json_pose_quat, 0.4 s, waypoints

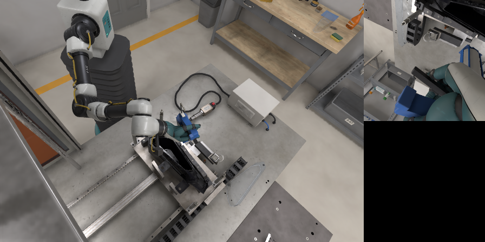R 587 -533 495, 89 44 12, 16 -4 -99, 51, tips 25 17 126, 26 98 127, 3 68 127, -11 69 124, -23 81 110. Base. Camera 496 -915 1182, 4 51 -86, 99 12 11
{"arm": {"position": [0.587, -0.533, 0.495], "rotation": [0.615, -0.580, 0.318, -0.429], "gripper": 0.051, "thumb": [0.025, 0.017, 0.126], "index": [0.026, 0.098, 0.127], "middle": [0.003, 0.068, 0.127], "ring": [-0.011, 0.069, 0.124], "little": [-0.023, 0.081, 0.110]}, "base": [0.000, 0.000, 0.000]}

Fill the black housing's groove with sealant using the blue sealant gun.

{"arm": {"position": [0.590, -0.428, 0.469], "rotation": [0.631, -0.630, 0.199, -0.407], "gripper": 0.037, "thumb": [0.025, 0.036, 0.123], "index": [0.026, 0.094, 0.128], "middle": [0.004, 0.062, 0.125], "ring": [-0.011, 0.059, 0.121], "little": [-0.022, 0.079, 0.109]}}
